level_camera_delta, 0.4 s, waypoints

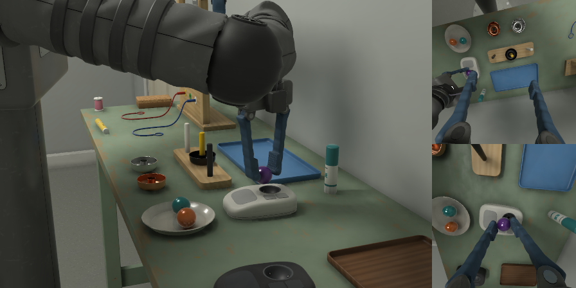R 83 346 960, 1 100 0, 84 -1 54, 31. L 6 160 1131, 0 100 0, 4 0 100, 124. Camera 421, 0 30 96, 100 1 0

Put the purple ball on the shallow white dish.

R423471471500444501494 L500500500
